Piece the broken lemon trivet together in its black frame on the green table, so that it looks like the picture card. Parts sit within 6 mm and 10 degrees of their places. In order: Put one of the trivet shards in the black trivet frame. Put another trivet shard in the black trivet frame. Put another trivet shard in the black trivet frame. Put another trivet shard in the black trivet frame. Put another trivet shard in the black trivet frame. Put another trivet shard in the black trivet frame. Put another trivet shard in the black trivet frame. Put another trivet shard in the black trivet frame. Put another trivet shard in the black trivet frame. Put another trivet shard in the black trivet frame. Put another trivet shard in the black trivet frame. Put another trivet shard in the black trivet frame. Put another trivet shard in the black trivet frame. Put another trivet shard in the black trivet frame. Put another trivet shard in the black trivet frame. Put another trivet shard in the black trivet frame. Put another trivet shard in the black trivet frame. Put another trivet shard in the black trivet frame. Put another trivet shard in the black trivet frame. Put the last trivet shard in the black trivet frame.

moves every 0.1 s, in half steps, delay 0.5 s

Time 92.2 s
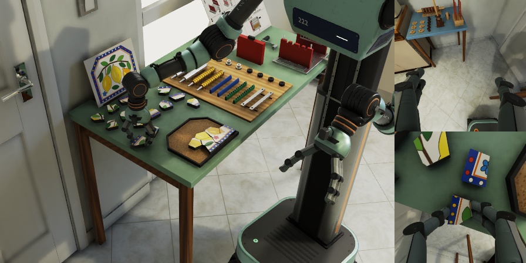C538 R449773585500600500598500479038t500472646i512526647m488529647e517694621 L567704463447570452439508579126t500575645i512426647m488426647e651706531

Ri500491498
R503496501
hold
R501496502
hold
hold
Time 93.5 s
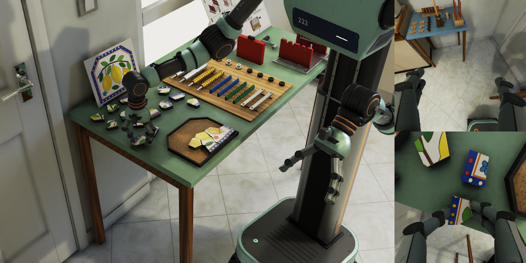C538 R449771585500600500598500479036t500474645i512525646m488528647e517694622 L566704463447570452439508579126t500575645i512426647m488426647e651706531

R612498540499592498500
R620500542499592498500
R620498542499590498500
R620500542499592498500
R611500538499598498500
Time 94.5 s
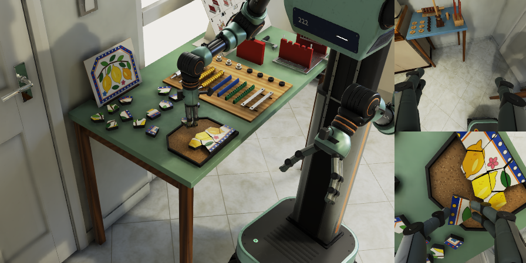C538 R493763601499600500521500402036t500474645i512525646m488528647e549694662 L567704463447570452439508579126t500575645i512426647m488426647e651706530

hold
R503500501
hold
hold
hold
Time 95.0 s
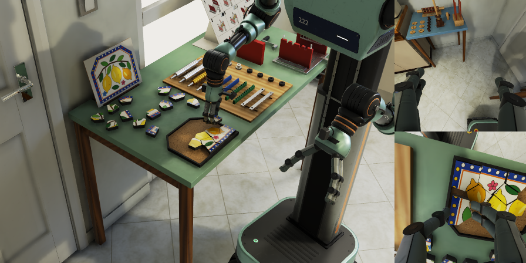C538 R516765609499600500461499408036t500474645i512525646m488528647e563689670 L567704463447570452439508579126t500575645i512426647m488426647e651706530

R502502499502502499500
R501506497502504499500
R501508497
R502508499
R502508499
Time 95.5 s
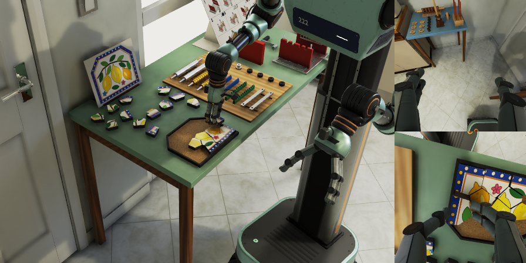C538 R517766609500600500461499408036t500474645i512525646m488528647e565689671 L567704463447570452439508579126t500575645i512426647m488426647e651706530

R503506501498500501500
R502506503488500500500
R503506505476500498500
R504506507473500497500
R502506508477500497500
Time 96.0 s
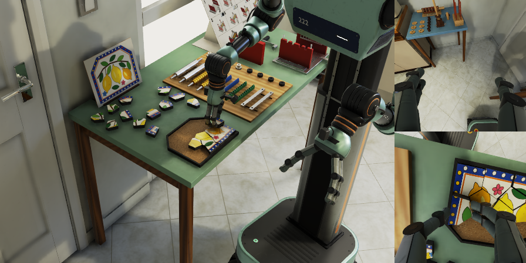C538 R517768609500600500459500409036t500474645i512525646m488528647e566691668 L567704463447570452439508579126t500575645i512426647m488426647e651706530

R501504506487500498500
Rt500511498m500489498
R503500501
hold
hold
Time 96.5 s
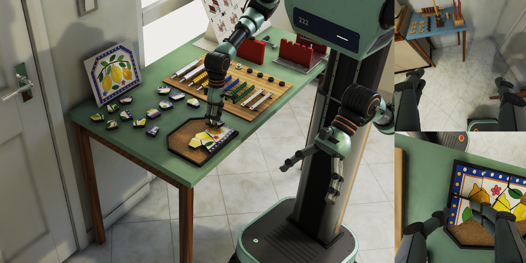C538 R517770609501599484459486410036t500474645i512525646m488528647e561684676 L567704463447570452439508579126t500575645i512426647m488426647e651706530

Rt500508498i500493498m500492498
Rt500503499i500498499m500497499
Rt500499500i500501500m500501500
Rt500498500i500502500m500502500
Rt500496500i500503500m500503500
Rt500496500
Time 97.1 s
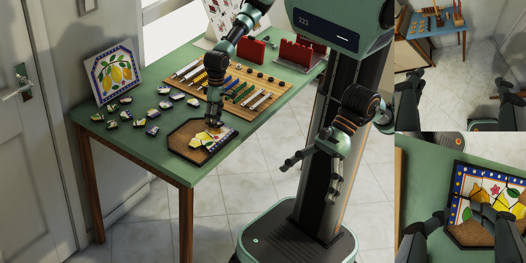C538 R517770609502598481459483410036t500474646i512525647m488529647e559681680 L567704463447570452439508579126t500575645i512426647m488426647e651706531

Rt500496500i500502500m500502500
Rm500502500
R502500499
hold
hold
R502498496
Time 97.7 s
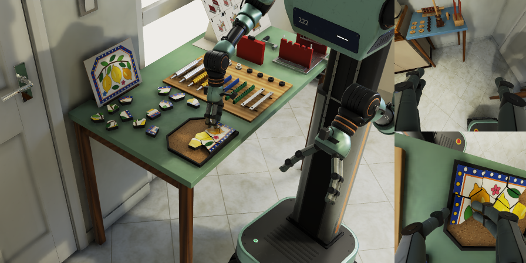C538 R517770609502598481459483410043t500471646i512529647m488532647e559681680 L567704463447570452439508579126t500575645i512426647m488426647e651706530

R501498493m500502501
hold
hold
Rm500501500
hold
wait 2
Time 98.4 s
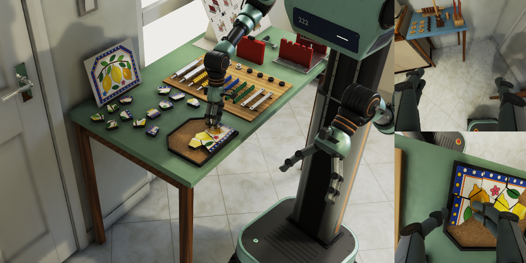C538 R518770609502598481459483410045t500469645i512530647m488533647e559681679 L567704463447570452439508579126t500575645i512426647m488426647e651706530

R502500499
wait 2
R502496499509500500500
R501490497519502501500
R498486497526510501500m500499500
R498484497527522499500t500499500m500497500
R497488499520548491500m500496500
R497492502509570488500
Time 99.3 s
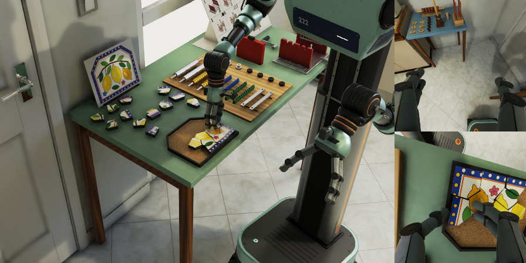C538 R518770608502598481459483410045t500469645i512530647m488533647e560682679 L567704463447570452439508579126t500575645i512426647m488426647e651706530

R493494504506582487500
R492494502509582488500
R496496500509576488500
R498496501508564491500
R498496501508548493500
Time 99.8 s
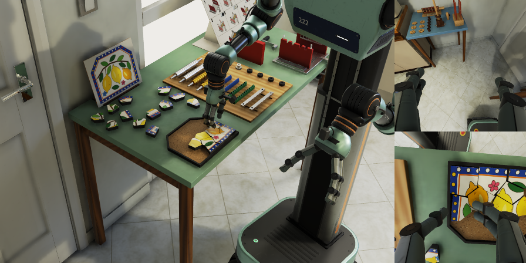C538 R517767608502600498448500415045t500469645i512530647m488533647e563690669 L567704463447570452439508579126t500575645i512426647m488426647e651706531

R498498501506532494500
R500510500503518498500
R501520502
R503518501500500500500
R504510500
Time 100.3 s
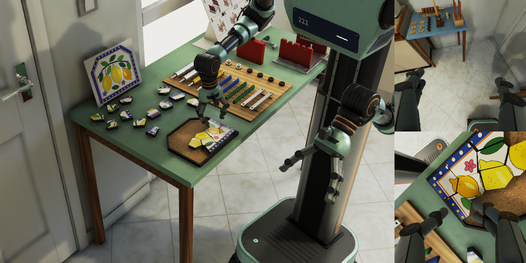C538 R516766609514599501406513470044t500469645i512530647m488531647e556691668 L566704463447570452439508579126t500575645i512426647m488426647e651706530

R507504501
R511500503
R513498502
hold
R504498500
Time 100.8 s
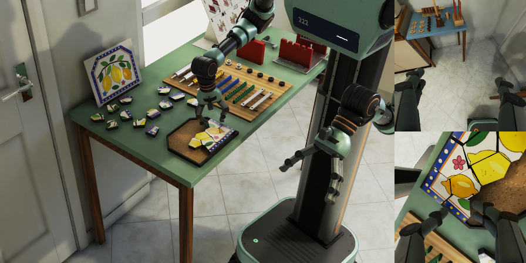C538 R515769609517599502402517491044t500469645i512530647m488530647e556692666 L567704463447570452439508579126t500575645i512426647m488426647e651706530

hold
R500498500
R497496499
hold
hold
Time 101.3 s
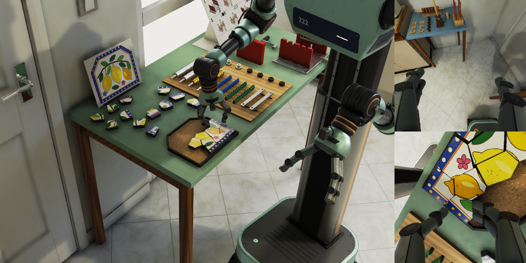C538 R517770609517599502402517491045t500469645i512530647m488531647e558692666 L567704463447570452439508579126t500575645i512426647m488426647e651706530

hold
R503486501500500512500t500492500i500508500m500508500
R498472504498502522500t500487500i500514500m500513500
R470468512498510524500t500488500
R437474522499524519500i500508500
R408484529500548512500
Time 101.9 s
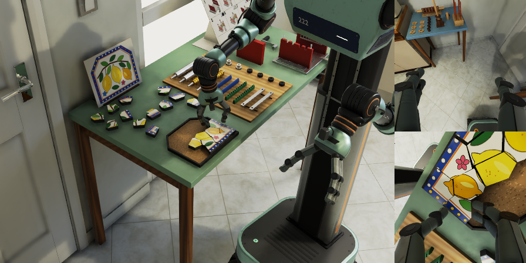C538 R517770609517599502402517491045t500469645i512530647m488531647e557692666 L567704463447570452439508579126t500575645i512426647m488426647e651706530

R388492534500568504500
R383496537500570500500
R378496537500568500500
R381496538499566503500
R379494539499566503500
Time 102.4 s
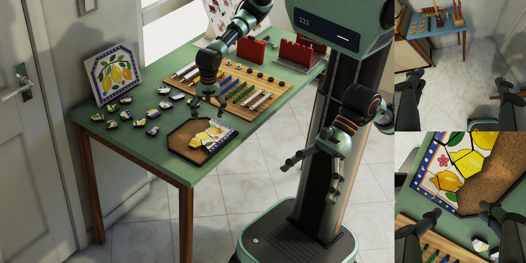C538 R507764612501600500400501504070t500456645i512543647m488543647e554686673 L567704463447570452439507579126t500575645i512426647m488426647e651706530

R381494538501564502500
R378496540501566502500
R384498538501570502500
R392498533501572502500
R408500529500560504500
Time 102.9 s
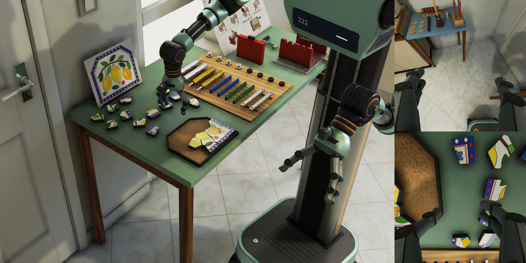C538 R475763622500600500422500562071t500456645i512544647m488543647e531678674 L566704463447570452439508579126t500575645i512426647m488426647e651706530

R428502523499540507500
R452504516498520513500
R475508509500504516500
R491504508
hold
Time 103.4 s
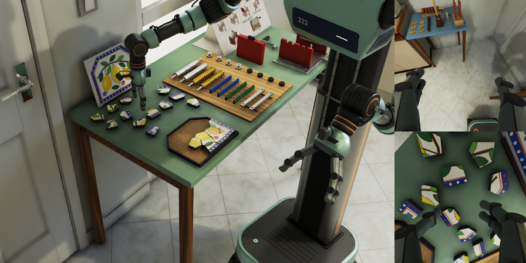C538 R446763631500600500470500595071t500456645i512544647m488543647e516680660 L566704463447570452439508579126t500575645i512426647m488426647e651706530

R502498499499500503500
hold
hold
hold
hold
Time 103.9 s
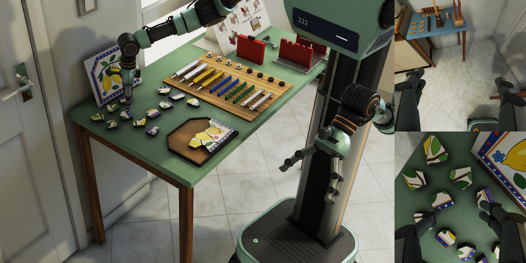C538 R433764635492600499488500599071t500456645i512544647m488543647e511680654 L566704463447570452439508579126t500575645i512426647m488426647e651706531

R504496500
hold
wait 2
B504499500
B516496501
B532492501
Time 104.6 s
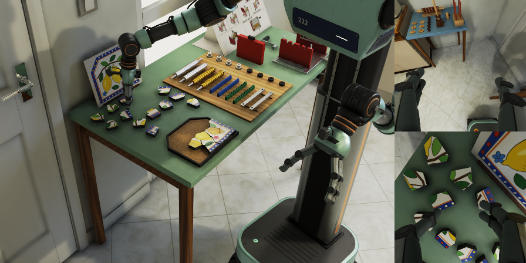C538 R433764635491600499488500599071t500456645i512544647m488543647e512680654 L566704463447570452439508579126t500575645i512426647m488426647e651706531

B544488501
R489506493 B549487502
B548488502
B540490501
B525493501
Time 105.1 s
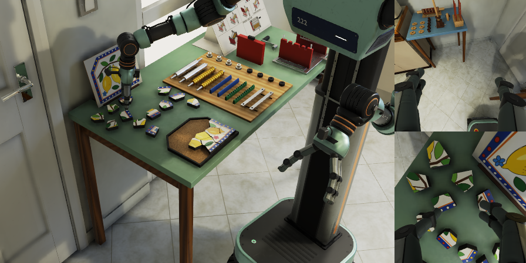C538 R431763633490599498488501599071t500456645i512544647m488543647e510681653 L565703462447570452439508579126t500575645i512426647m488426647e649706529

hold
hold
hold
hold
hold
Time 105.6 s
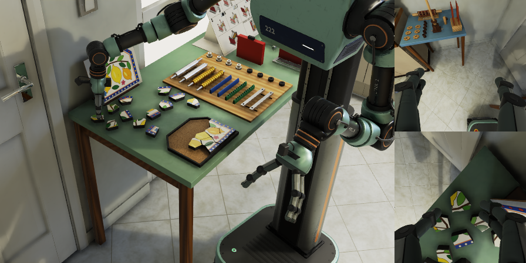C538 R406765620492600499487500599071t500456645i512544647m488543647e487680642 L540705449448571452438508578126t500575645i512426647m488426647e627706518

hold
hold
hold
hold
hold
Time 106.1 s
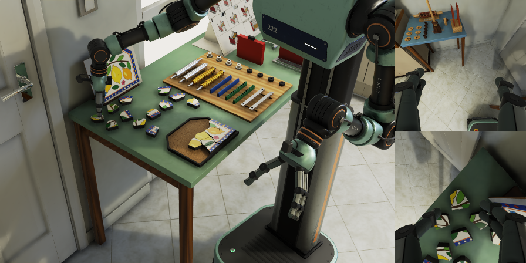C538 R408764621490600498487500599071t500456645i512544647m488543647e486680641 L543703450447570452438508578126t500575645i512426647m488426647e626706518

hold
hold
hold
hold
hold
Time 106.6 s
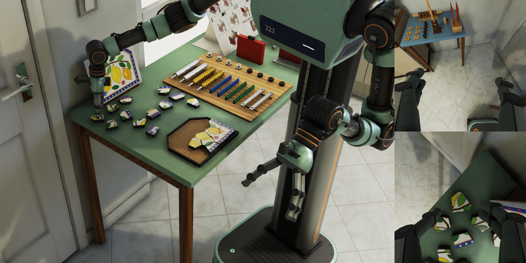C538 R407764620491600498487500599071t500456645i512544647m488543647e485680641 L542704449447570452438508578126t500575645i512426647m488426647e626706518

R504510500t500504500i500496500m500496500
R504524500t500505500i500495500m500495500
R503532501t500505500
R503532501t500505500i500495500m500495500
R502526499t500505500i500495500m500495500
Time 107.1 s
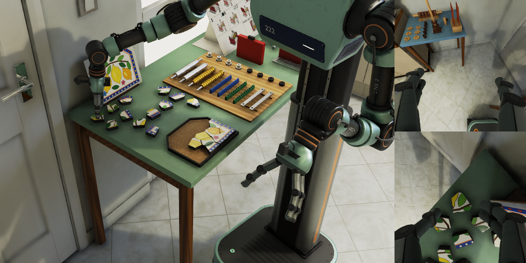C538 R407764620491600499487500599071t500456645i512544647m488543647e485680641 L541704449448570452438508578126t500575645i512426647m488426647e625706518

R502516499t500505500i500495500m500495500
R503506501t500505500i500495500m500495500
Rt500505500i500495500m500495500
R503498501t500505500i500495500m500495500
Rt500505500i500495500m500495500
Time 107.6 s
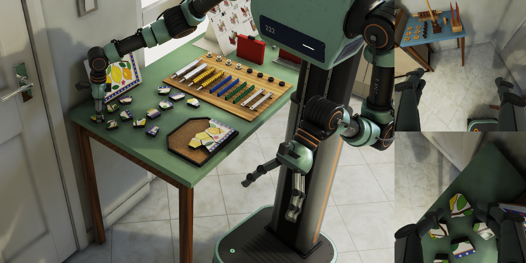C538 R407772620491600498487500599059t500462645i512538647m488538647e485683636 L541704449448570452438508578126t500575645i512426647m488426647e625706518

Rt500505500i500494500m500495500
Rt500505500i500494500m500494500
Rt500505500i500494500m500499500
Rt500500499i500494500
Rt500499500i500494500
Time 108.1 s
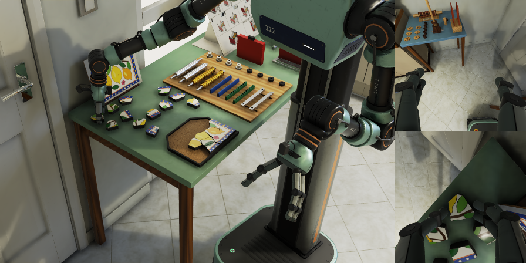C538 R407773620491600498487500599045t500469646i512531647m488531647e485683634 L541704449448570452438508578126t500575645i512426647m488426647e625706518

Rt500505499i500497499m500495499
Rt500510498i500496498m500492498
Rt500508498i500498499m500495499
Rt500508498i500496499m500495499
Rt500509498i500495499m500494499
Ri500494498m500493498
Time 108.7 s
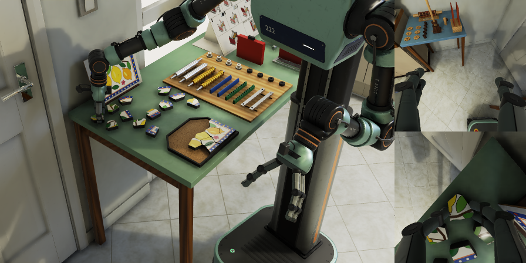C538 R407773620491600499487500599038t500471646i512524647m488529647e485683634 L541704449448570452438508578126t500575645i512426647m488426647e625706518

R500496500
hold
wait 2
R504478500502500495500
R508460498501500490500
R529450490503500489500
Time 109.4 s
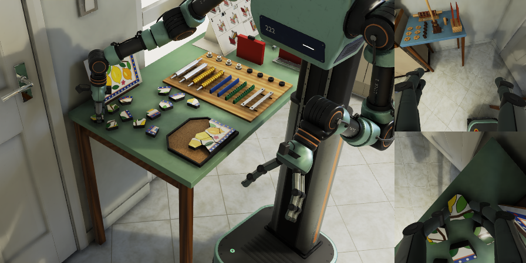C538 R407773620491600499487500599036t500473646i512524647m488528647e484683634 L541704449448570452438508578126t500575645i512426647m488426647e625706518

R556454482503492489500t500510497m500492498
R573466479502458492500t500511497i500493498m500491498
R579482478500424496500t500512497i500492498m500490498
R594492472499412498500
R611496465499412498500
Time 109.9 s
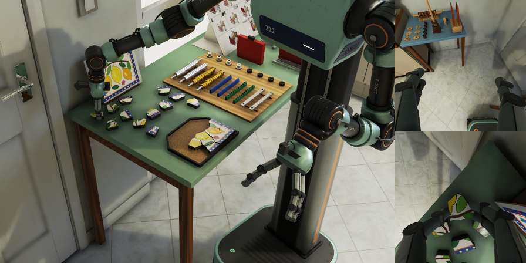C538 R408768620495600499487500599036t500473646i512524646m488528647e484682635 L541704449448570452438508578126t500575645i512426647m488426647e626706518

R617498463499416498500
R622498460499414498500
R621498461499416498500
R622498463499416498500
R623498462499416498500
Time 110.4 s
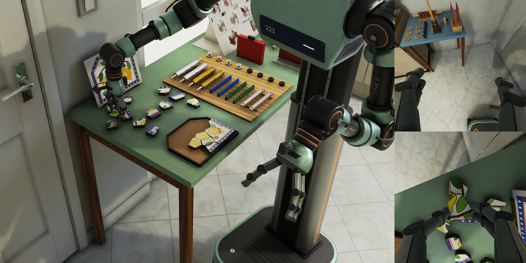C538 R426763614500600501444499583035t500474646i512524646m488528647e493680650 L541704449448570452438508578126t500575645i512426647m488426647e626706518

R619498462500416500500
R603498467500412500500
R588500473499414498500
R577502477498436497500
R569506479494460494500
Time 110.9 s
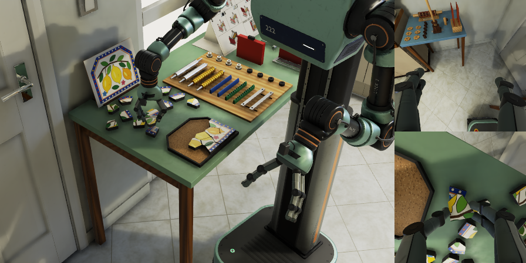C538 R461763603500600500401500511035t500474646i512524646m488528647e507679661 L541704449448570452438508578126t500575645i512426647m488426647e625706517

R548510484491480492500
R530514492489494493500
R514508497493500495500
hold
hold
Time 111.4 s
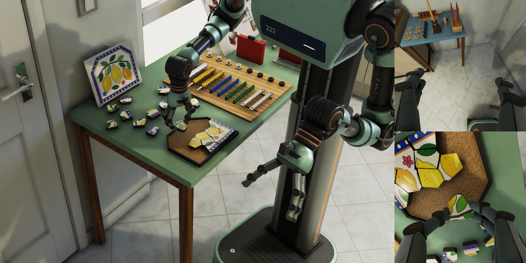C538 R484763596500600500415500448035t500474646i512524646m488528647e529687660 L542704449448570452438508578126t500575645i512426647m488426647e625706517

hold
hold
hold
R501500502
R501502502
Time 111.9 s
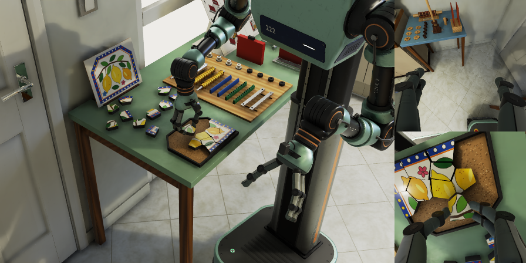C538 R492765594505600493420500441035t500474646i512524646m488528647e534687660 L541704449448570452438508578126t500575645i512426647m488426647e625706517

hold
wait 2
R503500501498498501500
R502504503498496501500
R502508503
R501510502
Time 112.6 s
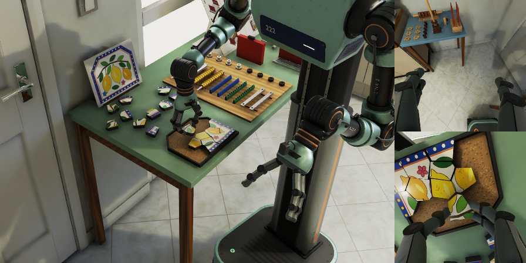C538 R492766594506600494419501441035t500474646i512524646m488528647e534687659 L541704449448570452438508578126t500575645i512426647m488426647e625706517

R502512499
R502514499
R502514499
R501514502
R503510501
R503504498
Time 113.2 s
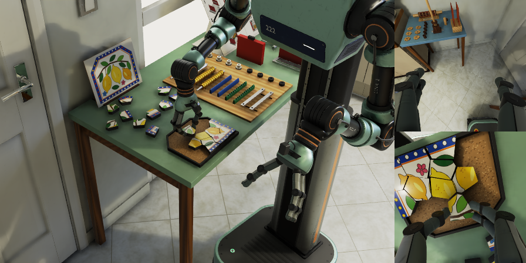C538 R492767594505600493421500439035t500474646i512524646m488528647e534687659 L541704449448570452438508578126t500575645i512426647m488426647e625706517

hold
hold
hold
hold
hold
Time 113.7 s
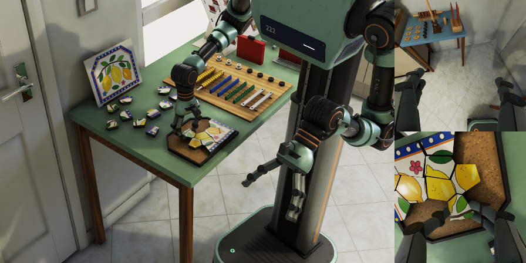C538 R492772594505600493420500439035t500474646i512524646m488528647e536689657 L541704449448570452438508578126t500575645i512426647m488426647e625706517

Rt500506498i500496499m500495499
Rt500499500i500499500m500499500
Rt500498500i500502500m500502500
Rt500498500i500503500m500503500
Rt500497500i500504500m500504500
Rt500498500
Rt500498500i500503500m500499500
Rm500499500
Ri500502500
hold
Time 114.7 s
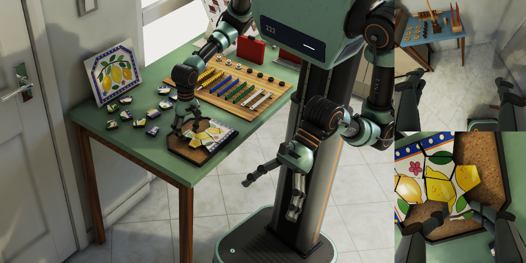C538 R492772594505600493420500439040t500471646i512526647m488530647e537689657 L541704449448570452438508578126t500575645i512426647m488426647e625706517

hold
R500482500504500502500t500492500i500508500m500507500
R497464502508498507500t500487500i500514500m500513500
R476460511509486508500
R457468518508472507500
R453480518505446504500
R457488518501420502500
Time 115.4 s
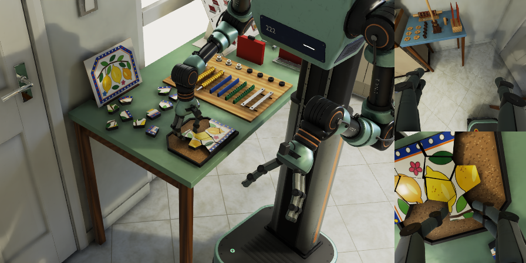C538 R492772594505600493420500439045t500468646i512530647m488531647e537689657 L541704449448570452438508578126t500575645i512426647m488426647e625706517

R460494518500406500500
R455496521500404500500
R447496521501406502500
R442496524501406502500
R440496525500406500500
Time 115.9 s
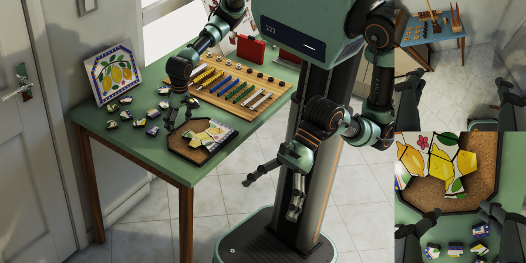C538 R483764597500600500442500418070t500456646i512543647m488543647e529686660 L541704449447570452438508578126t500575645i512426647m488426647e625706517

R439496526500408500500
R444496523500406500500
R452496520498404501500
R460498518498404501500
R463498516501408502500
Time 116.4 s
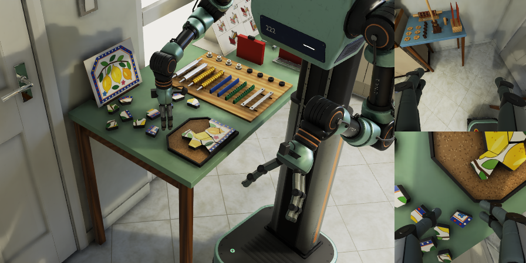C538 R469763603500600500526500403071t500456646i512544647m488543647e515680664 L541704449447570452438508578126t500575645i512426647m488426647e625706517

R462500515501426502500
R462500517501448502500
R467504514500472500500
R472508511
R485506506
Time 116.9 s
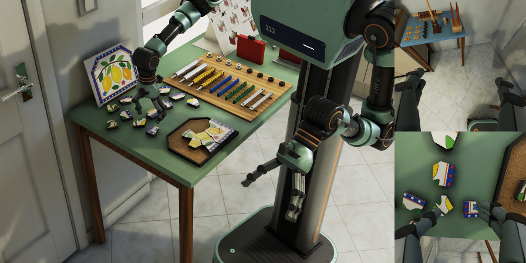C538 R455763609500600499591499458071t500456646i512544647m488543647e505674664 L541704449448570452438508578126t500575645i512426647m488426647e625706517

hold
hold
hold
hold
hold
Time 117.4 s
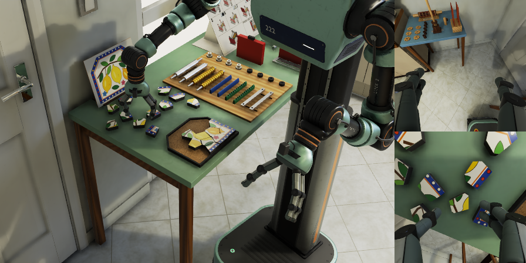C538 R446764612501600500599499490071t500456646i512544647m488543647e501676661 L541704449448570452438508578126t500575645i512426647m488426647e625706517

R503510501t500505500i500495500m500495500
R504524500
R504530500499500503500i500495500m500495500
R503528501t500505500i500495500m500495500
R502522499t500505500i500495500m500495500
R503518498t500505500i500495500m500495500
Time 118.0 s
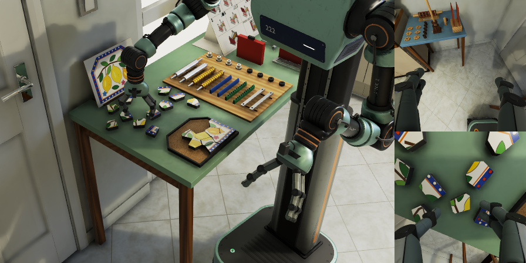C538 R446765612500600500599500489071t500456646i512544647m488543647e501676661 L541704449448570452438508578126t500575645i512426647m488426647e625706517

Rt500505500i500495500m500495500
Rt500505500i500495500m500495500
Rt500505500i500495500m500495500
R503498501t500506500i500495500m500495500
Rt500506500i500495500m500495500
